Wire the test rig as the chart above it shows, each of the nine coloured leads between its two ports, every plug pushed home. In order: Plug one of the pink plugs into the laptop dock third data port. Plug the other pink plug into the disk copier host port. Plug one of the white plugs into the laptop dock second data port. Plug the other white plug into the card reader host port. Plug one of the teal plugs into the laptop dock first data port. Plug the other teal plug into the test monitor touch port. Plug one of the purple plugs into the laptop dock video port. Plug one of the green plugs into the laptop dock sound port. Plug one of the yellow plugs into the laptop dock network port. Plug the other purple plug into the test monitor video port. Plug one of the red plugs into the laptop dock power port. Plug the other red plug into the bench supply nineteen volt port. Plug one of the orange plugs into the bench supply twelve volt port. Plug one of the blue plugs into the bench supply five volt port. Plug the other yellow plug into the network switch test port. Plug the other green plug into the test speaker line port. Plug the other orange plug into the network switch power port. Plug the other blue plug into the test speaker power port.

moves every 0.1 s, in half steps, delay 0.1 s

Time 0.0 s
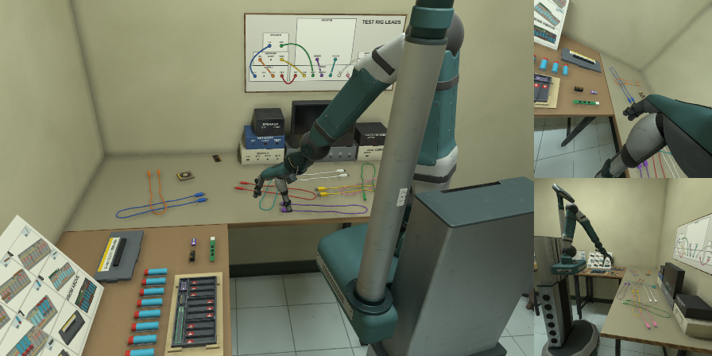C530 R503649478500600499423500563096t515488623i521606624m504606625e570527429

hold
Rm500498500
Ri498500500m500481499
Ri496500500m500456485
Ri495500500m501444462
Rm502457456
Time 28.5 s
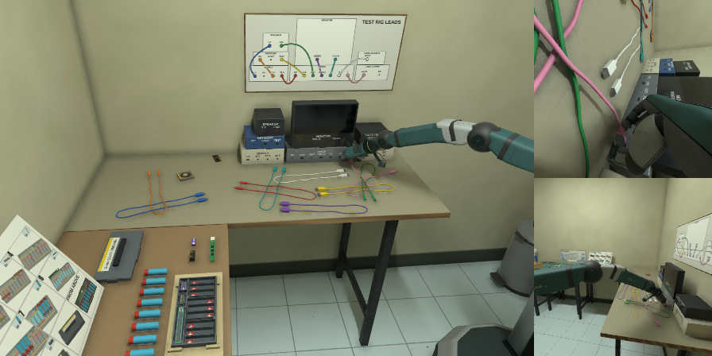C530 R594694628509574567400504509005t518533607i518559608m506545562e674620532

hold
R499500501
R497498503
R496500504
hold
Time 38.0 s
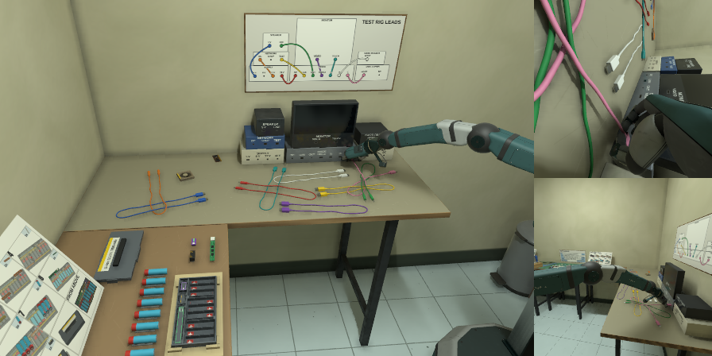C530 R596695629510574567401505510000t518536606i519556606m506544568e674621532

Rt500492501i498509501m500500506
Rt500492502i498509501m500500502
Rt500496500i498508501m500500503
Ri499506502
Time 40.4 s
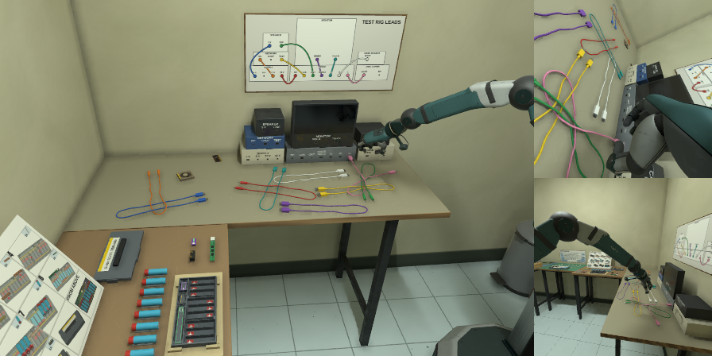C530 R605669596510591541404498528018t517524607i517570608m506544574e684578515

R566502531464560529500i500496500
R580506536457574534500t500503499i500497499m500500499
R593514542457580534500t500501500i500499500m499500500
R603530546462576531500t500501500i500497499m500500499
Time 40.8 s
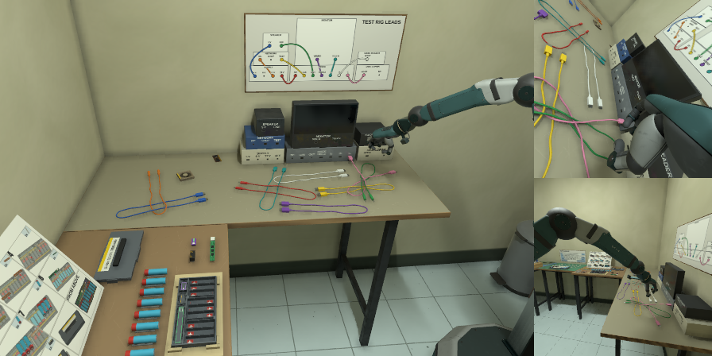C530 R616670601504599516423492563014t517527606i517567608m506544574e689576518

R602550548476558521500i500500501m500500501
R593564542487538512500i500498499m501500500
R574560534496522504500i500501500m500500501
R555544525499512501500
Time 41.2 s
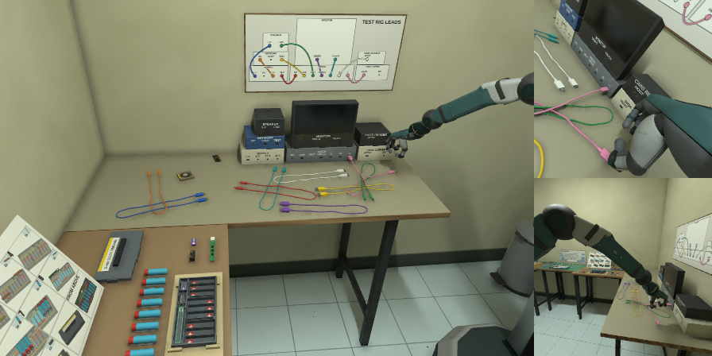C530 R635679608490599498457497590012t517528606i517566608m506543574e695578524

R532524512
R513508506
hold
hold
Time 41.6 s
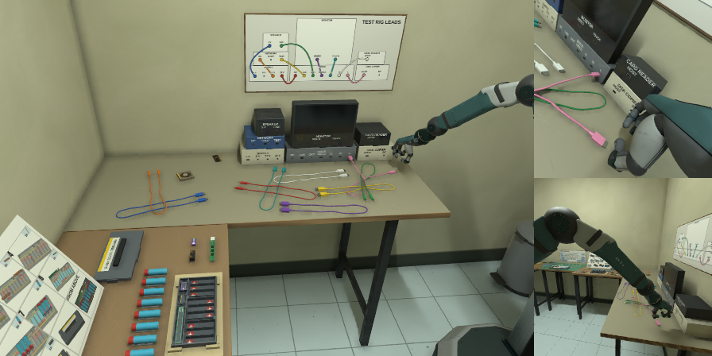C530 R643685612489599498463498593012t517528606i517566607m506544574e697580527

hold
R500500500
R494512498
R483532493499502504500
R472552489498504506500
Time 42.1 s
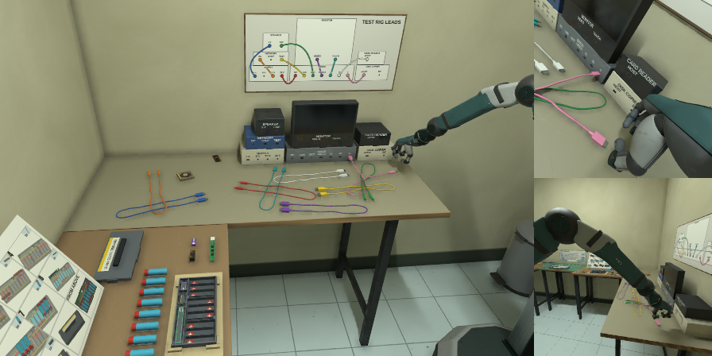C530 R642687611489599498462498593012t517528606i517566607m506544574e697580527

R468564488498504506500
R472560489498502506500
R484548494
R494530498
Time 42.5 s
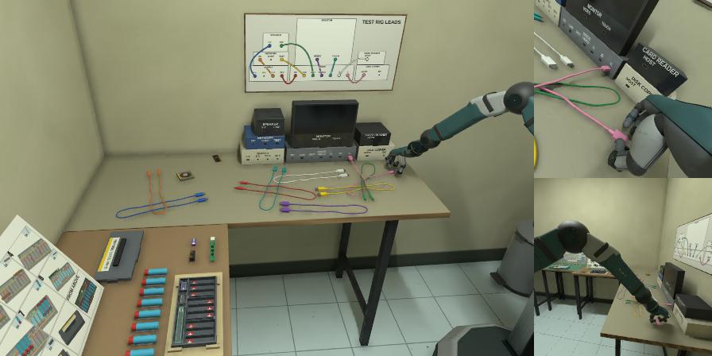C530 R636698609485599497465498594012t517528606i517566607m506544574e692587530

R500514500
R500504500
hold
Rt501499501
R500500500
R500498500
Rt500504501i500495501
Rt500505500i500495500
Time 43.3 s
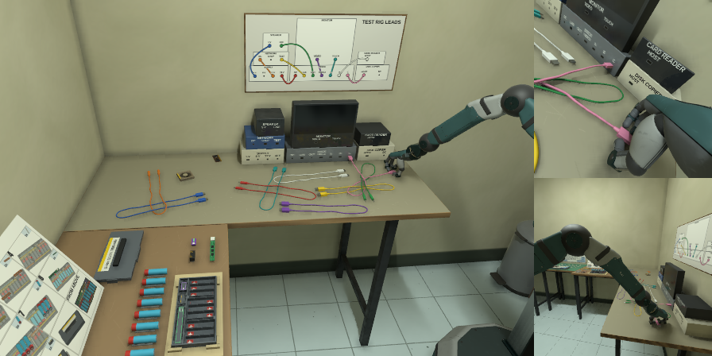C530 R636701609485599497465498594013t517527606i517566607m506544574e691589531

hold
Ri501495500
Rt500502500i501495500
Rt500498500i500497500
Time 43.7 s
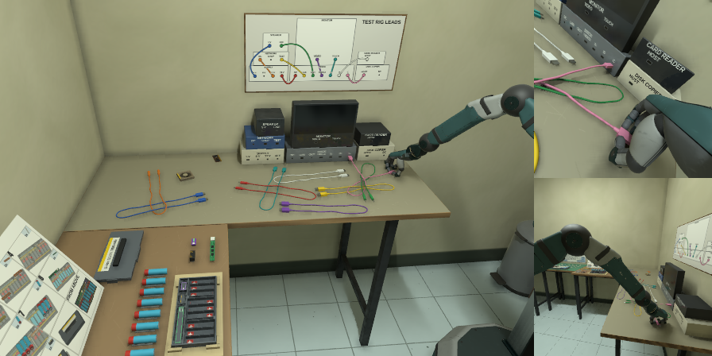C530 R636701609485599497465498594006t517532606i518562608m506544574e691589531

Rt500499499i500499499m500500499
Rt500501498i500498498m500500497
hold
Rt501504499i501497499m500500497
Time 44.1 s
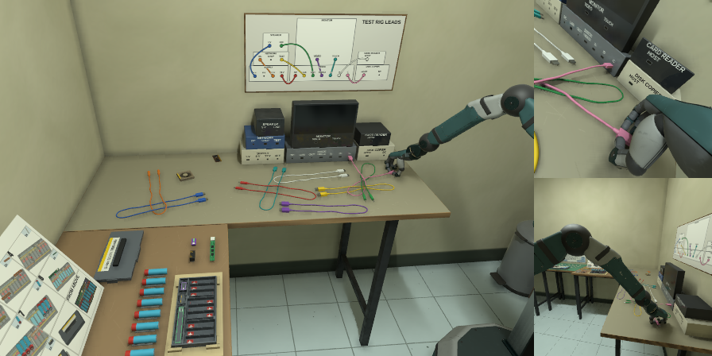C530 R636701609485599497465498594006t517531606i518559608m506544573e691589531

Rm500500497
Rm500500497
Rt500503499i500496498m500500497
R500498500503494497500m500500497
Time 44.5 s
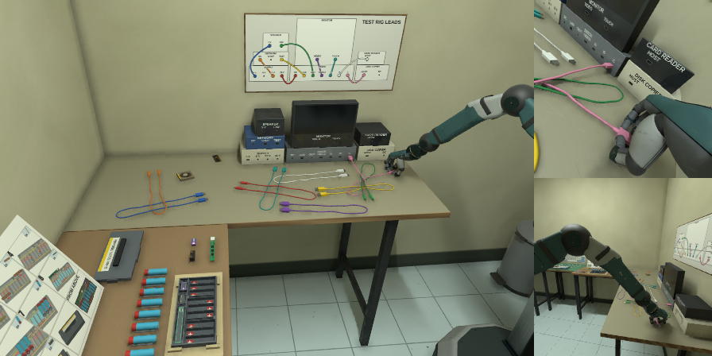C530 R636701609485599497465498594004t518532606i519560608m506544569e691589531

R500498500508482488500
R497500500513470479500m500500497
R497500500515460474500
R497500500521454470500
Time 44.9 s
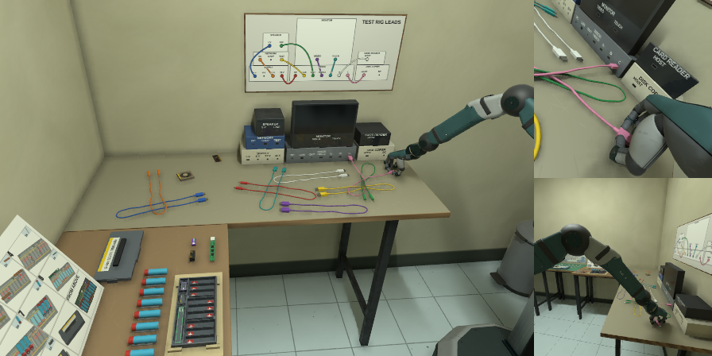C530 R636701609492600500454496589004t518533606i518560608m506544566e691589531

R499500499524452470500
R499500499525454472500
R499500499528454474500
R499500499532456475500
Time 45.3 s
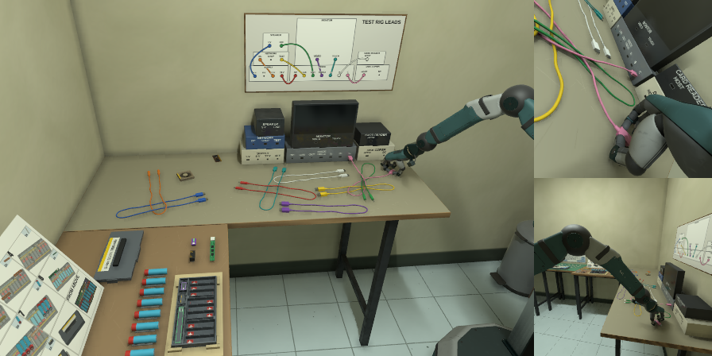C530 R636701610511598517427496568004t518533606i518560608m506544565e690589530

R500502497535456478500
R500502497540458479500
R500502497543462482500
R499502499546464484500
